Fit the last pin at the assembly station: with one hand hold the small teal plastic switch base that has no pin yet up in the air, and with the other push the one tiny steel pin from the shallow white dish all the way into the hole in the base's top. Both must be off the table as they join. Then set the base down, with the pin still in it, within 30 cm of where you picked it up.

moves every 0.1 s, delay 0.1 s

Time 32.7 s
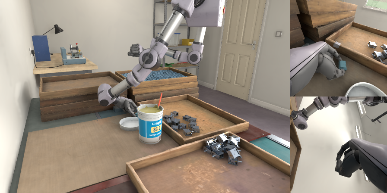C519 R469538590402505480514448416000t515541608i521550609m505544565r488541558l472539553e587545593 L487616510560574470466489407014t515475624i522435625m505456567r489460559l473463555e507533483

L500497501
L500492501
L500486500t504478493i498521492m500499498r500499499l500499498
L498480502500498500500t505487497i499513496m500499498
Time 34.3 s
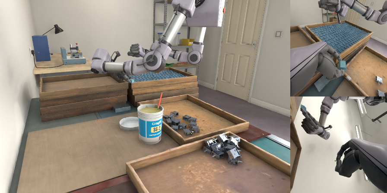C519 R469538590402505481514448416000t515541608i521550609m505544565r488541558l472539553e587545592 L476568537565575489497488401015t514475624i522434626m505455563r488457555l472460551e510535482

L488482542500492500500
L490485542500493500500t503486497
L490487545500492500500
L491489545500492500500
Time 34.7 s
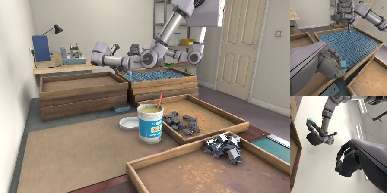C519 R469538590402506482513447416000t515541608i521550609m505544565r488541558l472539553e587545591 L471561555566575496508488401016t516476624i522434626m505454562r488457555l472459551e507534494

L491490545500492501500
L491491545500492501500t502482495i499516494m500501501
R499500500 L490490547500491501500t502479494i498519493
L491488545500491501500t502476493i498522492
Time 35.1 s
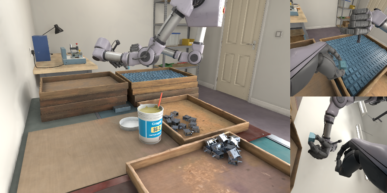C519 R469538590402506482512447416000t515541608i521550609m505544565r488541558l472539553e587545591 L468557575566575504520487403015t515475624i522434625m505455563r488457555l472459551e504531508

L493487539501492501500t504474492i498524491
R500500500500501500500 L497486531501494501500t505471490i498527489
L501486520500496501500t506473491i498525490
L503485511t505482495i499517494m500499499
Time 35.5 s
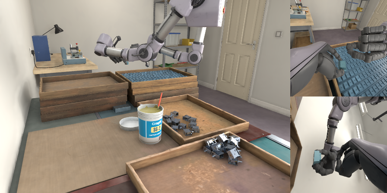C519 R469538590402505483512447416000t515541608i521550609m505544565r488541558l472539553e587545591 L466552588565575509528488405014t514474624i522435625m505455563r488457555l472459551e503528515

L503486504500499500500t505487497i499513496
L502488500t504486497
L502490500
L501493500t502486496m500500501
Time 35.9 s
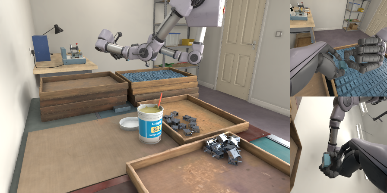C519 R469538590402505483512447416000t515541608i521550609m505544565r488541558l472539553e587545591 L467547590565576510529488405016t516475624i522434625m505454562r488457555l472459551e504528517

L500496500
L500498500
hold
hold
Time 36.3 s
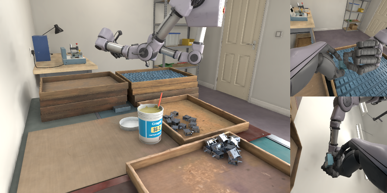C519 R469538590402505483512447416000t515541608i521550609m505544565r488541558l472539553e587545591 L467545590565576510529488405016t515475624i522434625m505454563r488457555l472459551e504527517

L500500500
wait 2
R501501499
R501502499
R501503499
R500503500
R500502500
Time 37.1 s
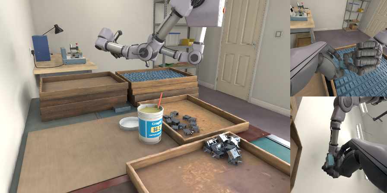C519 R469539590402506483512447416000t515541608i521550609m505544565r488541558l472539553e588545591 L467545590565576510529488405016t515475624i522434625m505454563r488457555l472459551e504527517

R500501500
hold
hold
R500501500
R500501501
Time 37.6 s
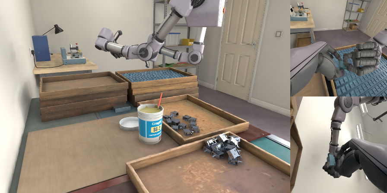C519 R469539590402505483512447416000t515541608i521550609m505544565r488541558l472539553e588545591 L467545590565576510529488405016t515475624i522434625m505454563r488457555l472459551e504527517

R500501501
hold
R499501500
hold
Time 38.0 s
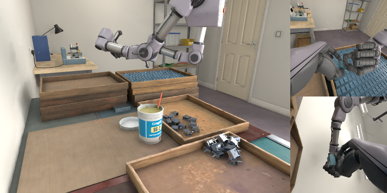C519 R469540590402506483512447416000t515541608i521550609m505544565r488541558l472539553e588545591 L467545590565576510529488405016t515475624i522434625m505454563r488457555l472459551e504527517

R500500500
hold
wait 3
R500501499 Lt501485497
hold
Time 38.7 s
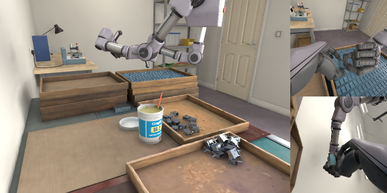C519 R469540590402505483512447416000t515541608i521550609m505544565r488541558l472539553e588545591 L467545590565576510529488405016t515475624i522434625m505454563r488457555l472459551e504527517

R500501500
hold
hold
hold
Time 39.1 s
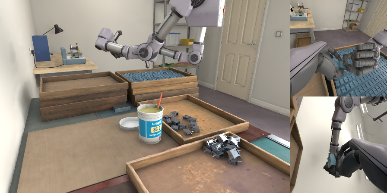C519 R469540590402506483512447416000t515541608i521550609m505544565r488541558l472539553e588545591 L467545590565576510529488405016t514475624i522434625m505454563r488457555l472459551e504527517

hold
hold
hold
R499500500 Lt504486496
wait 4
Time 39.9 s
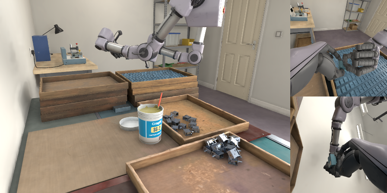C519 R469540590402506483512447416000t515541608i521550609m505544565r488541558l472539553e587545591 L467545590565576510529488405016t515475624i522434625m505454563r488457555l472459551e504527517

R500501500
hold
R500502500
hold
R500501500
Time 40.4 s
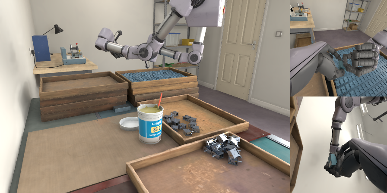C519 R469541590402506483512447416000t515541608i521550609m505544565r488541558l472539553e587545591 L467545590565576510529488405016t515475624i522434625m505454563r488457555l472459551e504527517

R500501500t501502499i500497499
Rm500500501r500500501l500500501
Rm500500502r500500502
hold
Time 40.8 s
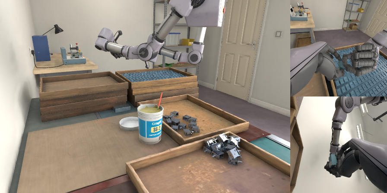C519 R469541590402506483512447416000t515541608i521550610m505544566r488541558l472539553e587545591 L467545590565576510529488405016t515475624i522434625m505454563r488457555l472459551e504527517

Rt501501499i500498499
Rt500501500i500499500m500500499r500500499
Rt500499500i500501500
hold
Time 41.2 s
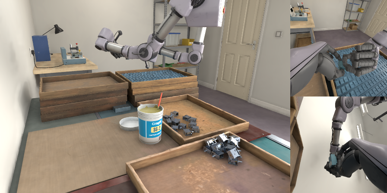C519 R469541590402506483512447416000t515541608i521550610m505544567r488541559l472539554e587545591 L467545590565576510529488405016t515475624i522434625m505454563r488457555l472459551e504527517

Rt500498500i500502500
Ri500502500
Rt500495500i500503500
Rt501493501i501506500m500500502r500499502l500499501
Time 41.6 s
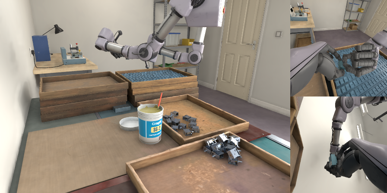C519 R469541590402506483512447416000t515540608i521552610m505544566r488541559l472539554e587545591 L467545590565576510529488405016t515475624i522434625m505454563r488457555l472459551e504527517

Rt501492501m500500505r500499504l500499503
Rt501493501m500500506r500499505l500499504
Rm500500505r500500505l500499504 Lt503483496i499516495
Rm500500503 Lt503480495i499519494
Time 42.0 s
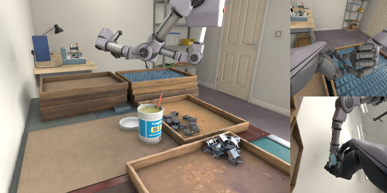C519 R469541590402506483512447416003t515533608i522558610m505544571r489540563l473538557e587545591 L467545590565576510529488405016t515475624i522434626m505454563r488457555l472459551e504527517

Rm500500502r500500502 Lt503477493i498522492
Rl500500501 Lt504475492i498525490
Lt505472490i498528488
Rt501499501 Lt505471490i497529488
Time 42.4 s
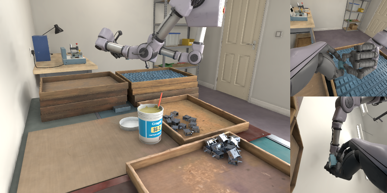C519 R469541590402506483512447416005t515531608i522558610m505544574r489540566l473538559e587545591 L467545590565576510529488405015t514474624i522434626m505454563r488457555l472459551e504527517

R500500500t501500501 L500500500
L500501500
R500499500t501500501 L500503500
R501498500t501501500 L500505500t506478493i498522492
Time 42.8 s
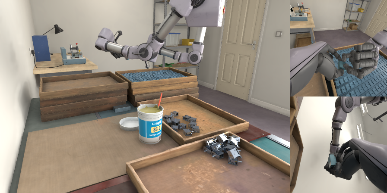C519 R469541590402506483512447416004t515532609i522558610m505544574r489540566l473538560e587545591 L467545590565576510529488405014t513474624i522434626m505454563r488457555l472459551e504527517

R503496500 L498508499t506487497i499513496m500500499
R506496501t500503499 L497511498
R510496502 L495513498
R514495503t499502500 L494515496
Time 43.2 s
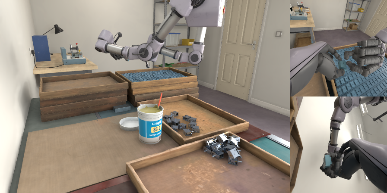C519 R471539590402506483512447416003t516533609i522558610m505544574r489540566l473538560e590545591 L466549589565576510529488405016t516475624i522434626m505454562r488457555l472459551e503527516

R516495503 L497514489501501499500
R516495502 L501513480501503498500
R515495502 L505512471501504497500
R514496503 L507511464501505496500
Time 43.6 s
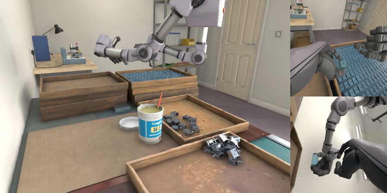C519 R476537591402506483512448416001t515535609i522558610m505544574r489540566l473538560e595545593 L465554585566574510527488404016t516475624i522434626m505454562r488457555l472459551e503528513

R510497502 L509509461501506497500
R507498501 L509508460501506497500
L508508461501506498500t502482496i499516495m500501501
L508509460501506499500t502479494i498519493
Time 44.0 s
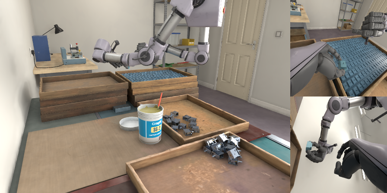C519 R481536592402506483512447416001t515535609i522558610m505544574r489540566l473538560e600545595 L469559567570571505518489402016t516475624i522434626m505454562r488457555l472459551e505533500

L509509461500506500500t501486496i499513496
L509510461500506500500
L509511462500507500500
L510514460500508500500t503486497
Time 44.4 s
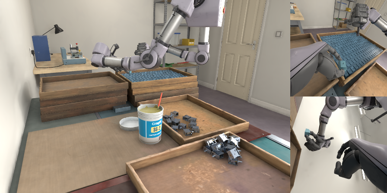C519 R481536592402506483512447416001t515535609i522558610m505544574r489540566l473538560e600545595 L472562552570571501511490401015t514475624i522434626m505455563r488457555l472459551e508534491

L511516462500508500500
L511519463499508500500
L510521467499507499500
L509524470500507499500
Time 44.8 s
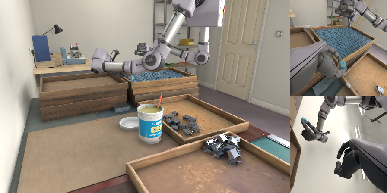C519 R481536592402506483512447416001t515535609i522558610m505544574r489540566l473538560e600545595 L477569535570571492500490401015t515475624i522434626m505455563r488457555l472459551e511535480

L509527473500508499500
L509530475500508500500
L509533478500507500500
L508535480500507501500t503484496i499515496
